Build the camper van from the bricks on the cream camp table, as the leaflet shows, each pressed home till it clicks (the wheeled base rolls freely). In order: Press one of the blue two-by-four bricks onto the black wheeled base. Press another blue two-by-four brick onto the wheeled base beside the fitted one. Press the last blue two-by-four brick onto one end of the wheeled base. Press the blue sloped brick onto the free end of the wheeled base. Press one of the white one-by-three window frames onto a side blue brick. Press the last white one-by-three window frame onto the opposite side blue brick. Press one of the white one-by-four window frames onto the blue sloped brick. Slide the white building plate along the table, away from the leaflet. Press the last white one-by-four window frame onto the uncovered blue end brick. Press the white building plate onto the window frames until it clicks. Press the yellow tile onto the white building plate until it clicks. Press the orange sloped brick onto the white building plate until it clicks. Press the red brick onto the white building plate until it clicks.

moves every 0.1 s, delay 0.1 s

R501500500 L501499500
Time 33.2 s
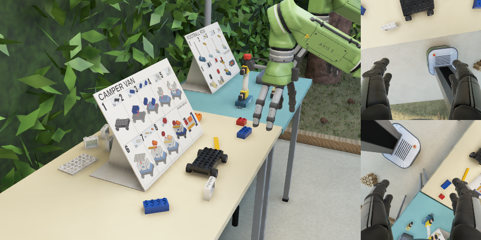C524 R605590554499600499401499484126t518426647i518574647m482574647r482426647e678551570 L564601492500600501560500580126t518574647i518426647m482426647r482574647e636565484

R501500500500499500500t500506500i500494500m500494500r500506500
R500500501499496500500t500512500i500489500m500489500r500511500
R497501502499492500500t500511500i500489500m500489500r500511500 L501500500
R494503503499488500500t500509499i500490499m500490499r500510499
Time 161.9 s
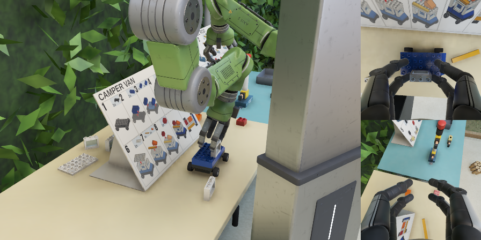C524 R538591601510582556598500482032t518476647i518524647m482524647r482476646e585563515 L525633516478597509540500592054t518536646i518466646m482471646r482529646e503565443

Lm500517494r500483495
Lm500516495r500485495
Lm500514496r500486496
Lm500513497r500487497
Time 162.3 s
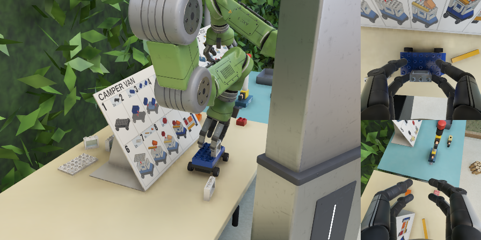C524 R538591601510582556598500482032t518476647i518524647m482524647r482476646e585563515 L525633517478597509540500592058t518537647i518464646m482471645r482529645e503565443

Lm500512497r500489497
Lm500510498r500490498
Lm500509498r500491498
Lm500507498r500493498
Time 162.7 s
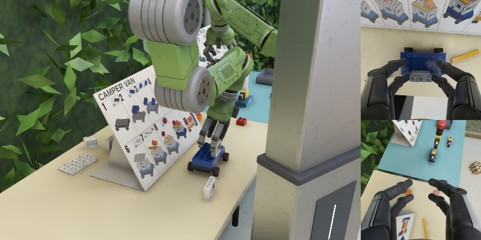C524 R538591601510582556598500482032t518476647i518524647m482524647r482476646e585563515 L525633517478597509540500592058t518537647i518464646m482471646r482530646e503565443

Lm500506499r500494499
Lm500505499r500495499
Lm500503499r500497499
L500499499m500502499r500498500
Lm500501500r500499500
Lm500499500r500500501
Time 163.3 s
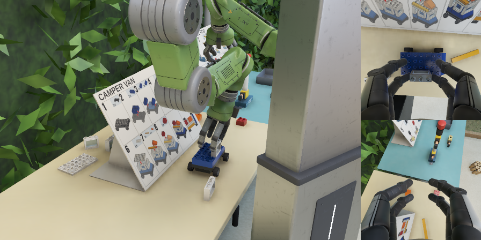C524 R538591601510582556598500482032t518476647i518524647m482524647r482476646e585563515 L525633517478597509540500592058t518537647i518464646m482470646r482530646e503565443

Lm500499500r500501500
Lm500498500r500502500
Lm500496501r500504500
Lm500495501r500505501
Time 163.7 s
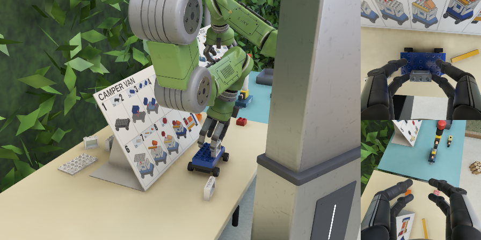C524 R538591601510582556598500482032t518476647i518524647m482524647r482476646e585563515 L525633517478597509540500592058t518537647i518464646m482468646r482532646e503565443

hold
Lr500502500
hold
hold
L501494500
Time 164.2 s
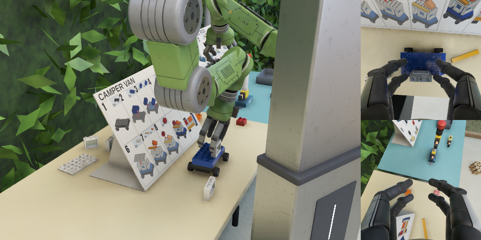C524 R538591601510582556598500482032t518476647i518524647m482524647r482476646e585563515 L525633517478597509540500592058t518537647i518464646m482464647r482536647e503565443

L501488500
L500478499
L498468499500501500500t500502500i500497500m500497500r500502500
L494459501500503500500
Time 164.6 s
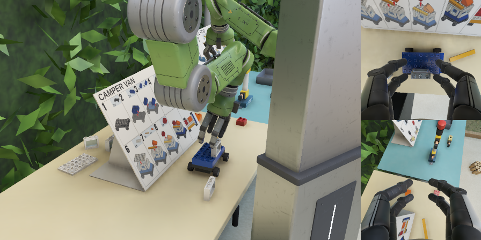C524 R538591601510582556598500482032t518476647i518524647m482524647r482476646e585563515 L525627517479597509540500592058t518537647i518464646m482464647r482537646e503564443

L489454502499504500500m500498500r500502500
L481453504499504500500
L474455506499505500500e506488498
L468458507499505500500e508494501
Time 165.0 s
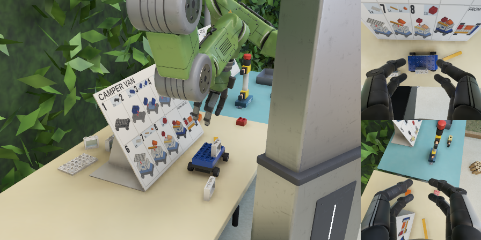C524 R538591601510582556598500482032t518476647i518524647m482524647r482476646e585563515 L520608518480597510545500589062t518539647i518461646m482461647r482538646e504557441

L464462509499505501500
L460466510499505501500
L458469511498505501500e510491514
L457471513499505500500e507497521
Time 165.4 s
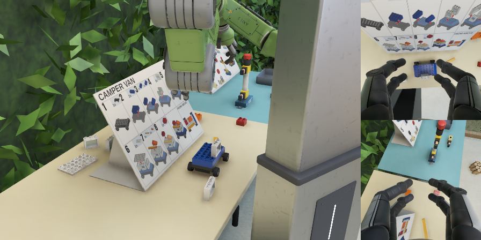C524 R538591601510582556598500482032t518476647i518524647m482524647r482476646e585563515 L505592522481598511552500585062t518539647i518461646m482461647r482539646e508553442

L456473514499506500500e504498527
L455476515499506501500e499496530
Re500500500 L454478516499506501500e494491531
L453480517499506500500e489491534
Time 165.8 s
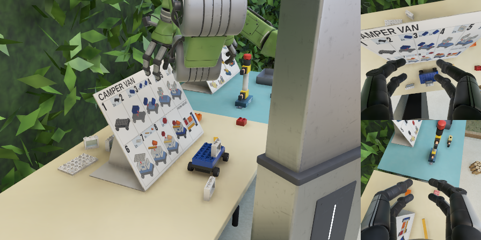C524 R538591601510582556598500482032t518476647i518524647m482524647r482476646e585562515 L486580528483598511560501580062t518539647i518461646m482461647r482539646e509551453

Re500501500 L453483518499506500500e484491535
L452488520499506500500
L453494521499506500500
L454503522500507500500
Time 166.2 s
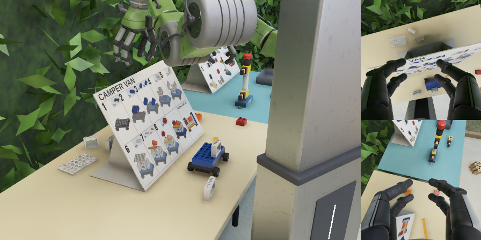C524 R538591601510582556598500482032t518476647i518524647m482524647r482476646e585563515 L465573536485598510567502574062t518539647i518461646m482461647r482539646e503547468

L455513521500507500500
L460524519500507499500
L466534516500507499500
L471541512500507500500
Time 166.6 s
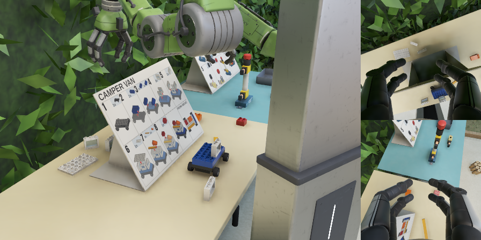C524 R538591601510582556598500482032t518476647i518524647m482524647r482476646e585563515 L446579546489599510574502567063t518539647i518461646m482461647r482539646e492546480

L476545508500507500500
L479548506500507499500
L481550504500507499500
L484551503500508499500
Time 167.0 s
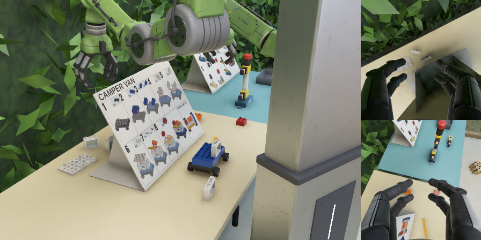C524 R538591601510582556598500482032t518476647i518524647m482524647r482476646e585563515 L434598551492599509581501559063t518539647i518461646m482461647r482539646e485552485

L486551502499508499500
L488551501499507499500
L490550500500507499500
L494544500500507500500
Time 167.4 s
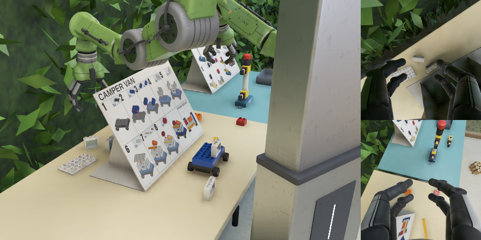C524 R538591601510582556598500482032t518476647i518524647m482524647r482476646e585563515 L427620552496600507587500549063t518539647i518461646m482461647r482539646e480556489

L497535500500505500500
L500525500501503500500
L501516499
L502507499501501501500
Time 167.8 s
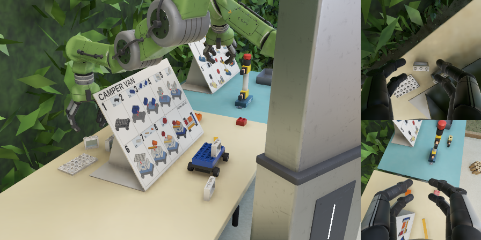C524 R538591601510582556598500482032t518476647i518524647m482524647r482476646e585563515 L425636552498600506591499542063t518539647i518461646m482461647r482539646e476557491

L502502499
hold
hold
L501504501
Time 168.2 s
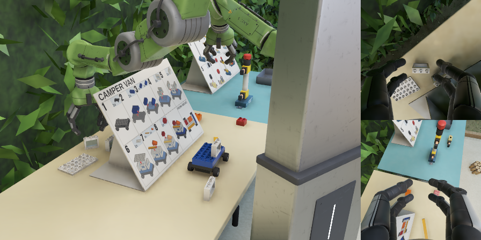C524 R538591601510582556598500482032t518476647i518524647m482524647r482476646e585563515 L425637552497600507591500541063t518539647i518461646m482461647r482539646e477557491

L501510501
L501514501
L501515500
L501513499
